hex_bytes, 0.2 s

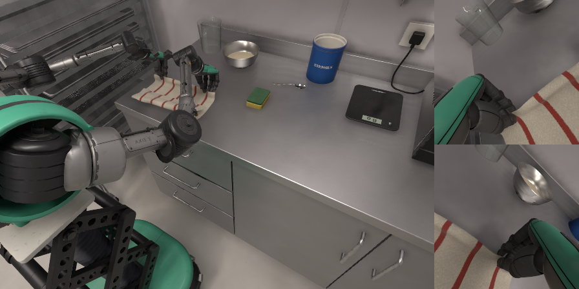R -88 603 840, 0 100 -2, 55 1 84, 0, tips 15 37 125, 22 52 126, 4 50 127, -13 47 121, -28 49 109. L -283 604 959, 0 100 -1, -54 -1 -84, 0, tips 15 -36 126, 21 -52 126, 4 -49 127, -12 -48 122, -28 -49 109. Base. Camera 885, -5 75 66, 100 7 0

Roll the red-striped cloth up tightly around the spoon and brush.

7FD7CD764800800800FFF8008008008008008008008008008008008008008008007FF83575D800800800FFF80E7647C17EB84F7DB8028267E7800800800800800800800800800
